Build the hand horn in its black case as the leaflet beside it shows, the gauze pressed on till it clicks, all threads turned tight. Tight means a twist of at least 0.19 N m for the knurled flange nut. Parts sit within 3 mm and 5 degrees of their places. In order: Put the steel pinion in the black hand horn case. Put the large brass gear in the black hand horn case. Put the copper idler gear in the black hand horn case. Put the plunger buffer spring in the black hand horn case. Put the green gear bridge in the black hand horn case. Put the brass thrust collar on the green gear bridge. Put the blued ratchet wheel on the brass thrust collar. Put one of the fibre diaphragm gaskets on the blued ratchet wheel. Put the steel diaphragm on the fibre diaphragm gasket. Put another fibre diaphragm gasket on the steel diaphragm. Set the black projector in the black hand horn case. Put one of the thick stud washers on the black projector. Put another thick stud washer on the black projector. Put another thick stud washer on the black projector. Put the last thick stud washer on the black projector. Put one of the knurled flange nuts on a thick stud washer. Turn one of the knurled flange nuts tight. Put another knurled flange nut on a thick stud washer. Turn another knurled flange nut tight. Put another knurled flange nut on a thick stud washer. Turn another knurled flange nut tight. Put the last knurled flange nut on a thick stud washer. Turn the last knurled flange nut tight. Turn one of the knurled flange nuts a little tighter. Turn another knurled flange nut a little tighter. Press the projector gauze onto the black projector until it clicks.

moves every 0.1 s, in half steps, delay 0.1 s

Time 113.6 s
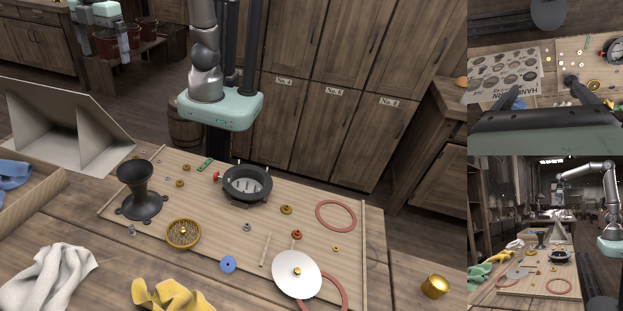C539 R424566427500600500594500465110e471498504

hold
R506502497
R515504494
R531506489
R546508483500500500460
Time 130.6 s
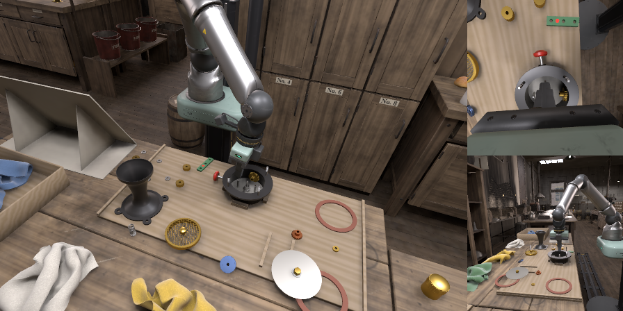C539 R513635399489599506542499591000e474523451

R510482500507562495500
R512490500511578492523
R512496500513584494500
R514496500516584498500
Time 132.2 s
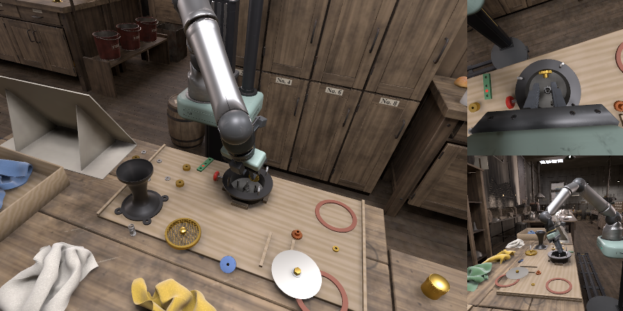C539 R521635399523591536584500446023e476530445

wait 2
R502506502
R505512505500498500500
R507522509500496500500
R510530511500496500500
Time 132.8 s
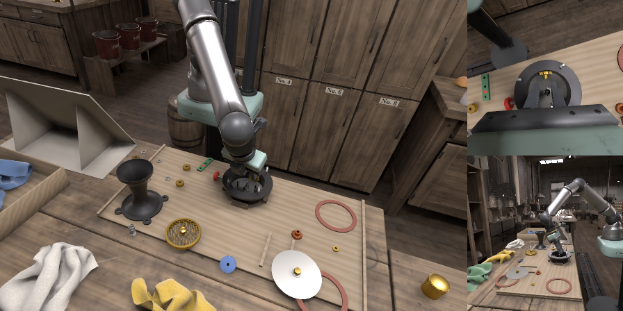C539 R522637400522591536585500447023e477531445

R510532513
R508528513
R505520509
R505514505
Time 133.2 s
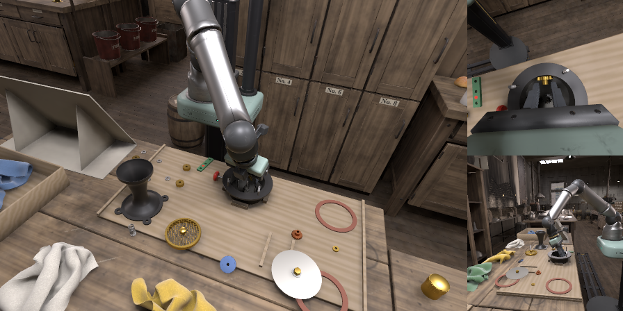C539 R524643403522591536585500448023e478533443

hold
hold
R500500500500500500477
hold
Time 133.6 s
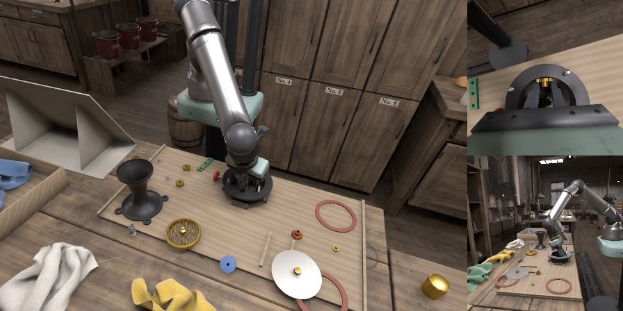C539 R524644403522591536585500448018e478533443

hold
hold
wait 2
R498488498
R498472498
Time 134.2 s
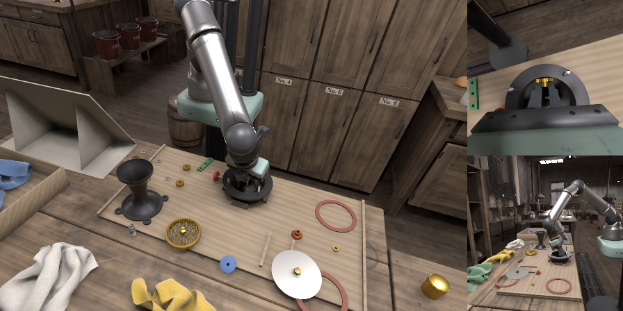C539 R524644403522591536585500448013e478533443

R500444498
R499420496
R503412493494498503500
R511422490487498506500
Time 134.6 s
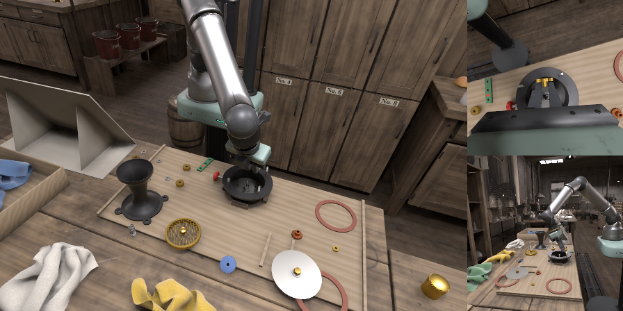C539 R524630402522591535585500448013e478527447

R524454482473496512500
R531490475462496516500
R538512468453496521500
R541522465447494524500
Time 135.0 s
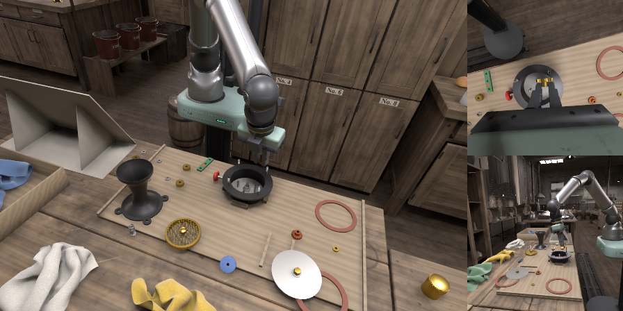C539 R531623396509599509587497451013e487518458

R543528465445494524500
R541528464447494524500
R543526463447494526500
R543528465448494528500e614518533
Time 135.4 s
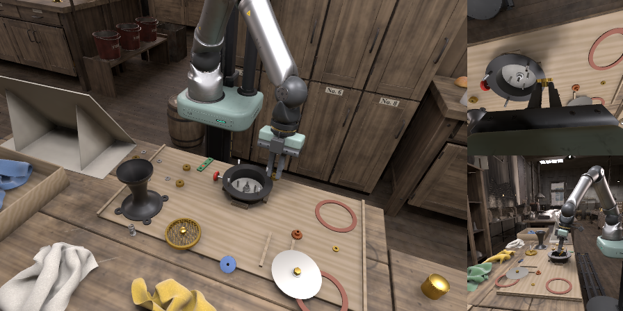C539 R538628389493596474590495457013e500516463

R543528465448494528500e627534538
R541530465448496528500e636550542
R536534472455496523500e627562540
R529534477464496518500
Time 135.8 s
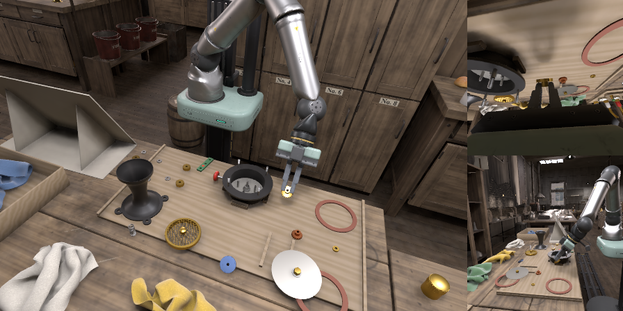C539 R548635382476577440592499462013e527523471

R516530485477498511500
R507524495
R500514498496500503500
hold
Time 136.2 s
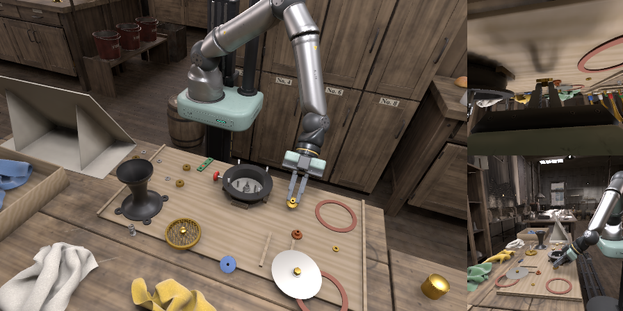C539 R551641379472566430593500463013e543534475

hold
hold
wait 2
R500504500
R500508500
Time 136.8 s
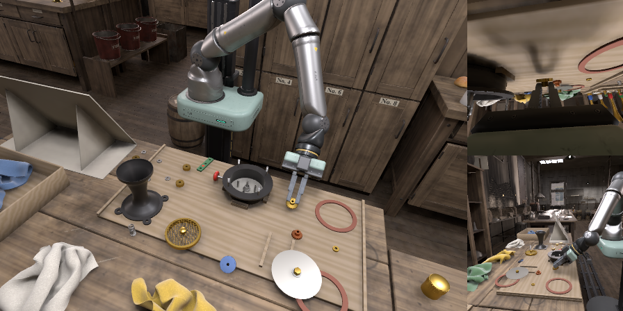C539 R551641379472565430593500463013e544535475

R500510500
R500510500
R500510500
R500510500
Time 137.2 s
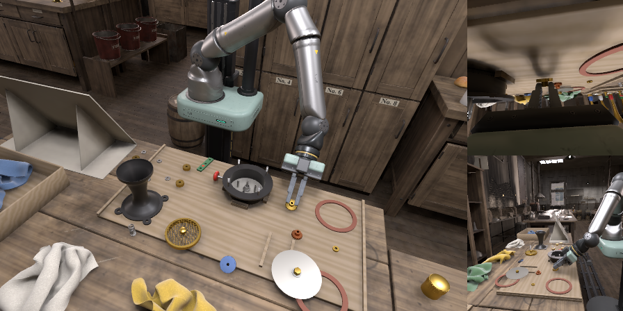C539 R551643379472565430593500463013e545537475

R500508500
hold
hold
R500502500502500500513
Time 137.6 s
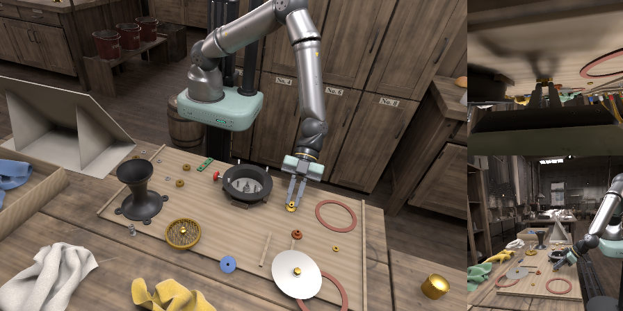C539 R551644379472565429593500463013e545537475

hold
hold
hold
R501498504
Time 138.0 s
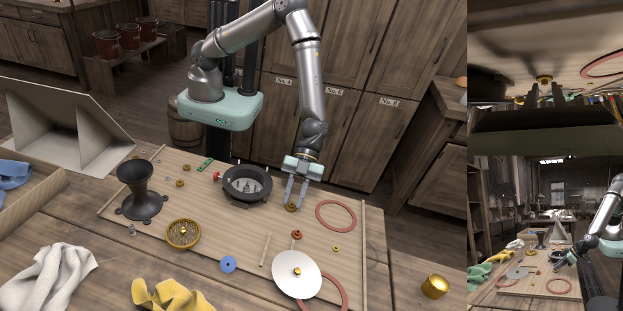C539 R551645379472566430593500463026e545537475

R503492510
R506486513506498501500
R506482515516494502500
R502480512529490502500
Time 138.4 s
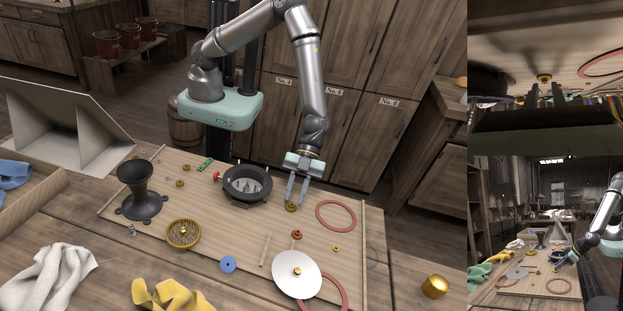C539 R552643382473568432593502464026e544535475

R501484506543484504500
R500486500551478502500
R498486498555476500500
R498488498554474496500
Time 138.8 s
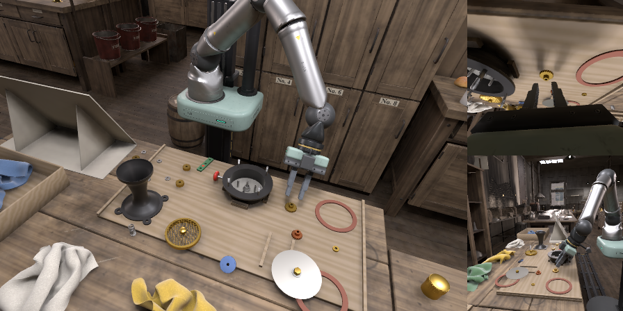C539 R552639383479586454597513480026e526528465

R499490496556472494500
R499490496555470492500
R498490498553470488500
R498498498547474487500
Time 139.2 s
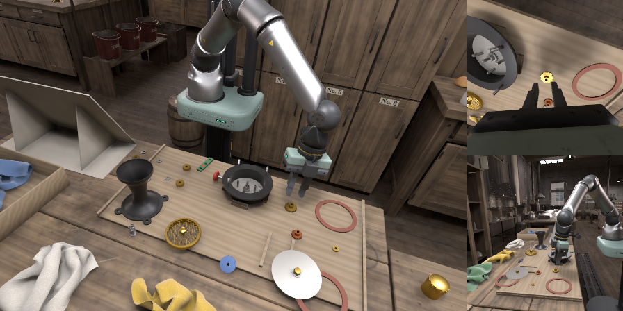C539 R552636382489599489599512507026e509532450

R498508498537480488500
R498518500525486492500
R498520500514494496500
R500516500
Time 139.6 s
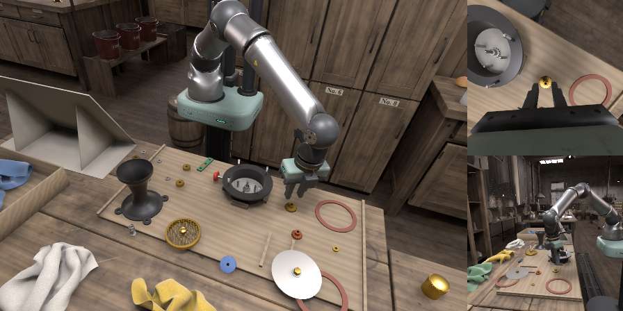C539 R552638382497599513598501522026e502542439

hold
R500502500
hold
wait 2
R500508500
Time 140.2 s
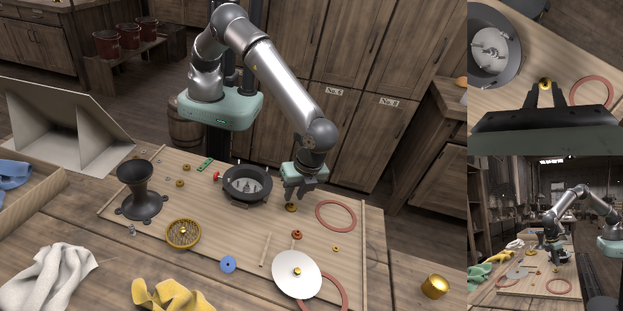C539 R552640382497599514598500522026e502544438

R500516498
R500524498
R500530498
R500526500
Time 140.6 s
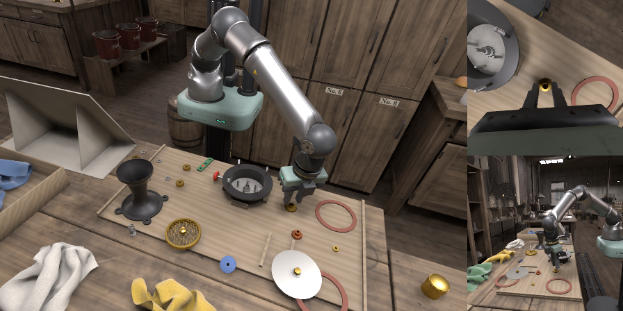C539 R552645382497599514598500522026e503546437

R500518500
R500510500
hold
hold
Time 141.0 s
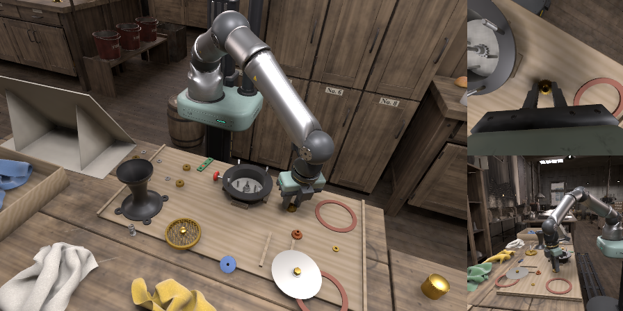C539 R552647382497599514598500522026e503548436

R500500500500498500474
hold
hold
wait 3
R500482500
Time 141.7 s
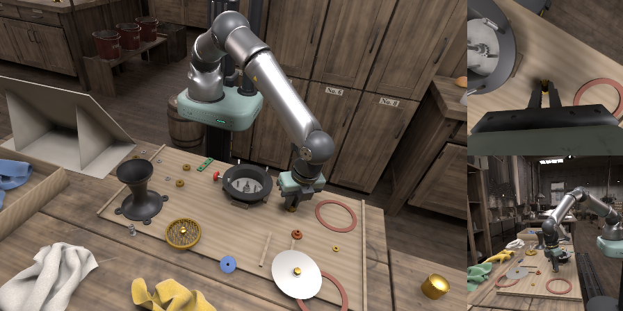C539 R552647382497599514597500523012e503548436

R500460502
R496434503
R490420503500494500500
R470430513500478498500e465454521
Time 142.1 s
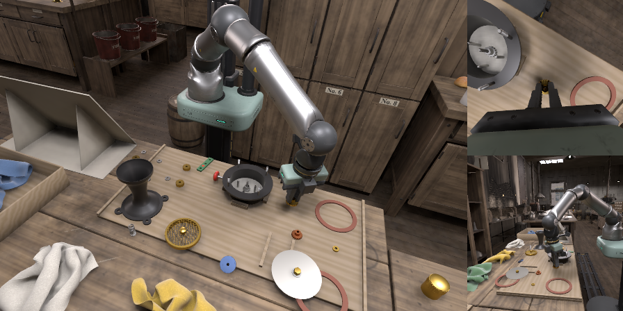C539 R551639382497599513597500523012e502543439

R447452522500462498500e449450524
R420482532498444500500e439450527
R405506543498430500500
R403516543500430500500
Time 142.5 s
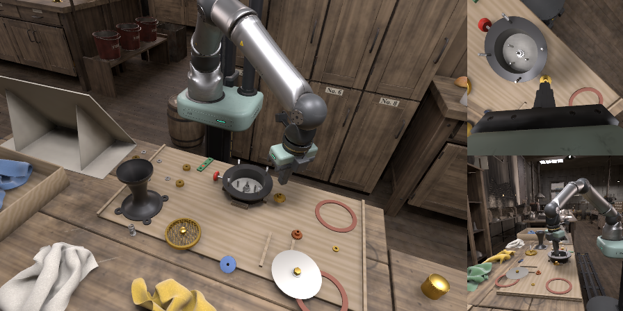C539 R540628387494599511587500549000e492532444

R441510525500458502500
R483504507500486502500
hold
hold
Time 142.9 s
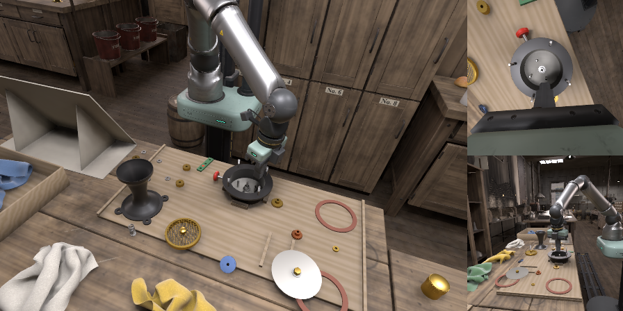C539 R527631393490599508566501575000e483526449

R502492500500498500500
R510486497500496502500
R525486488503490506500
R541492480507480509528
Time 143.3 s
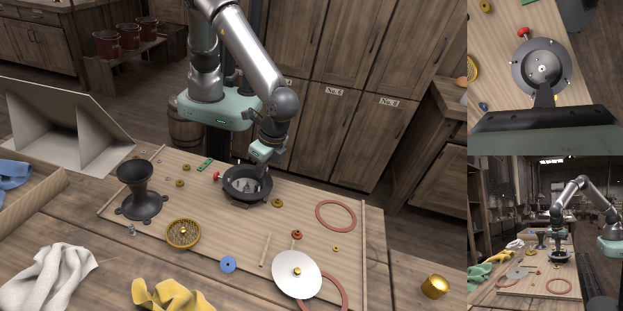C539 R528629392490599508565501576000e484526449

R553510474510474513500
R555528476508474513500
R542542482505482509500
R523546489505490505500
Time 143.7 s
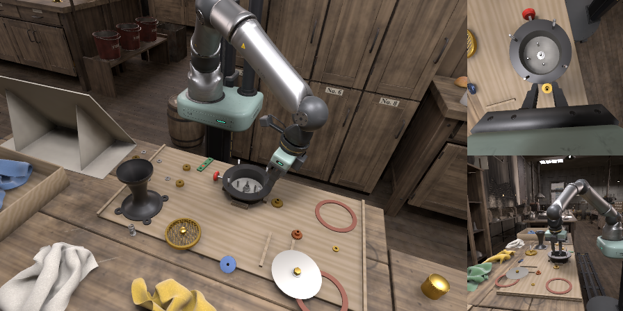C539 R538631387480597511550500587028e494536441

R509538495
R504526499
hold
R500504500
